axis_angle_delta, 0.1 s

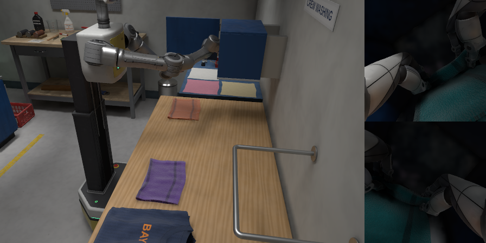R 824 214 1165, 42 11 -90, 90 0 43, 5, tips 16 37 135, 27 55 136, 7 59 137, -11 53 131. L 822 339 1165, 71 -9 -70, -71 -6 -70, 4, tips 16 -38 135, 25 -56 136, 7 -59 136, -11 -55 131. Base. Camera 718 -1504 1749, -13 85 -51, 99 15 1

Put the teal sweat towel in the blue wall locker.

right position: 0.6 0.0 0.2; rotation: -0.10 -1.00 -0.02 1.1; gripper: 2.0; thumb: -0.1 -0.8 -0.2; index: -0.2 1.6 0.0; middle: 0.0 1.4 -0.2; ring: 0.0 2.3 0.0
left position: 0.6 0.0 0.3; rotation: 0.15 -0.96 0.24 1.3; gripper: 2.0; thumb: -0.1 0.9 -0.2; index: 0.0 -1.6 0.0; middle: -0.1 -1.5 -0.1; ring: 0.0 -1.6 0.1
base: 0.0 0.0 0.0
